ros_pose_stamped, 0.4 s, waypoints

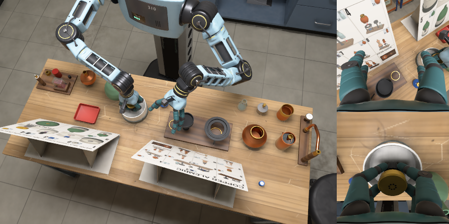R 430 46 73, 0 0 -100, 20 -98 0, 18, tips 19 -18 130, 19 17 131, -19 15 129, -19 -16 130. L 478 250 231, 58 -23 -78, -37 -93 0, 112, tips 19 66 131, 19 -66 131, -19 -66 131, -19 66 131. Base. Camera 800 476 1214, -33 -21 -92, -43 90 -5
right_pose: {position: {x: 0.4305, y: 0.0461, z: 0.0732}, orientation: {x: 0.995, y: 0.099, z: 0.000, w: 0.001}}
right_gripper: {position: 0.0185}
right_thumb: {thumb_x: 0.0191, thumb_y: -0.0181, thumb_z: 0.1295}
right_index: {index_x: 0.0186, index_y: 0.0166, index_z: 0.1310}
right_middle: {middle_x: -0.0186, middle_y: 0.0146, middle_z: 0.1295}
right_ring: {ring_x: -0.0186, ring_y: -0.0160, ring_z: 0.1298}
left_pose: {position: {x: 0.4784, y: 0.2505, z: 0.2306}, orientation: {x: 0.927, y: -0.179, z: 0.323, w: 0.063}}
left_gripper: {position: 0.1117}
left_thumb: {thumb_x: 0.0186, thumb_y: 0.0661, thumb_z: 0.1311}
left_index: {index_x: 0.0186, index_y: -0.0661, index_z: 0.1310}
left_middle: {middle_x: -0.0186, middle_y: -0.0661, middle_z: 0.1310}
left_ring: {ring_x: -0.0186, ring_y: 0.0661, ring_z: 0.1310}
base: {forward: 0.0000, left: 0.0000, turn_left: 0.000}

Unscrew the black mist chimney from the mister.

right_pose: {position: {x: 0.4303, y: 0.0479, z: 0.0746}, orientation: {x: 0.810, y: 0.587, z: 0.002, w: 0.002}}
right_gripper: {position: 0.0039}
right_thumb: {thumb_x: 0.0185, thumb_y: -0.0103, thumb_z: 0.1266}
right_index: {index_x: 0.0186, index_y: -0.0029, index_z: 0.1221}
right_middle: {middle_x: -0.0186, middle_y: 0.0006, middle_z: 0.1234}
right_ring: {ring_x: -0.0186, ring_y: -0.0004, ring_z: 0.1230}
left_pose: {position: {x: 0.4783, y: 0.2512, z: 0.2304}, orientation: {x: 0.927, y: -0.179, z: 0.324, w: 0.063}}
left_index: {index_x: 0.0186, index_y: -0.0662, index_z: 0.1310}
left_middle: {middle_x: -0.0186, middle_y: -0.0662, middle_z: 0.1310}
base: {forward: 0.0000, left: 0.0001, turn_left: 0.000}
